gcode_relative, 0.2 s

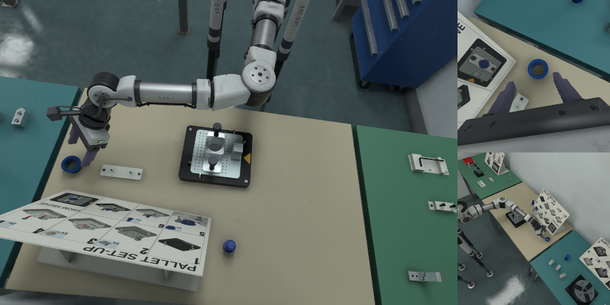R 775 -473 82, 39 -45 -80, -75 -66 0, 72. Base. Camera 1048 -114 777, -42 7 -90, -8 99 11

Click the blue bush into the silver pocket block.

G91 G1 X9.0 Y-26.6 Z-7.2 A-2.0 B-2.1 C3.4 S72.0
